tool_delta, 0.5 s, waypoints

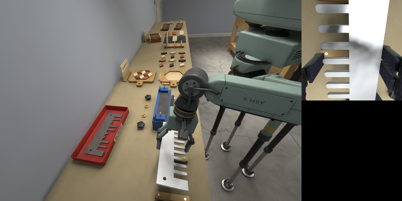R 44 440 265, -21 97 -13, -97 -18 17, 87. Base. Camera 565, -5 65 76, 100 8 0

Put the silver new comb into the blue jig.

R346535437489494498490 B500500500
